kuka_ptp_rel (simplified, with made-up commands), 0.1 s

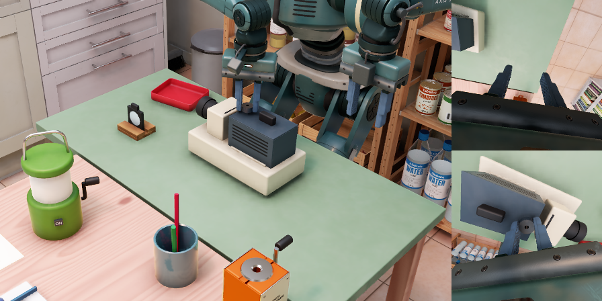R joints 100 -11 -94 70 -79 88 47, 417 140 156, 0 0 -100, 55 -83 0, 25. L joints -26 118 31 92 115 -91 16, 426 431 262, 0 0 -100, 0 100 0, 50. Torso joints 347. Base. Camera 1338 913 854, -61 -55 -56, -68 73 3

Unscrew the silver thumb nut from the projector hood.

R: PTP_REL {A1 -0.40, A2 0.03, A3 0.50, A4 -0.03, A5 -0.53, A6 0.41, A7 -11.98}
R: GRIP(15.0)
